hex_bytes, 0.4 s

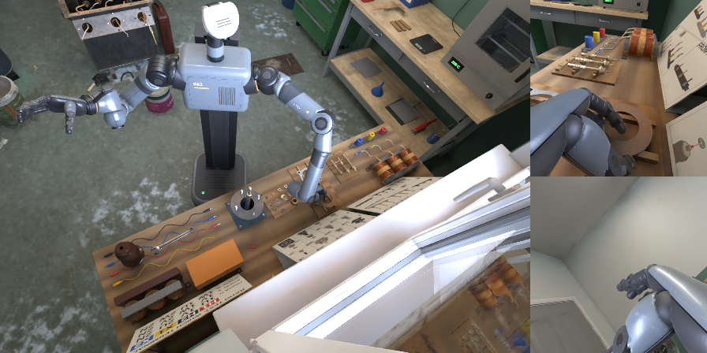R -546 714 514, -4 -17 -98, -89 -43 12, 96, tips 17 -13 122, 29 106 123, 6 107 125, -18 107 121. L 461 1309 563, 52 76 -39, -54 -6 -84, 16, tips 17 -24 123, 26 -69 124, 6 -44 74, -13 -40 66. Base. Camera 1344, 11 88 46, 99 -12 0

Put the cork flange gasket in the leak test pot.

8008008008008008000008008008008008008008008008008008008007AE7F68617F77F37F7D148008018077FD80380680080080080080380F800800800
